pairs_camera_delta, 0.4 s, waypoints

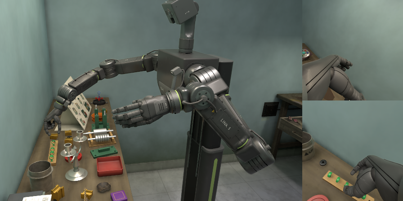R -467 155 1182, 17 98 10, -95 19 -25, 18, tips 12 18 104, 13 61 105, 5 37 62, -8 34 56, -18 33 50. L -69 20 676, -86 11 51, 46 -28 84, 81, tips 13 10 103, 18 -89 104, 3 -89 105, -11 -90 102, -24 -88 86. Base. Camera 689, 5 -94 -33

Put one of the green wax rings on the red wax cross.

R: position x=-13 y=+63 z=-12 rotation rx=+8.3 ry=+0.2 rz=+0.4 grip=-1 thumb thumb_x=+0 thumb_y=+0 thumb_z=+0 index index_x=-1 index_y=+0 index_z=+0 middle middle_x=+0 middle_y=+0 middle_z=+0 ring ring_x=+0 ring_y=+0 ring_z=+0 little little_x=+0 little_y=+0 little_z=-1 | L: position x=+0 y=+0 z=+0 rotation rx=+0.1 ry=+0.0 rz=+0.0 | base forward=+0 left=+0 turn_left=+0.0
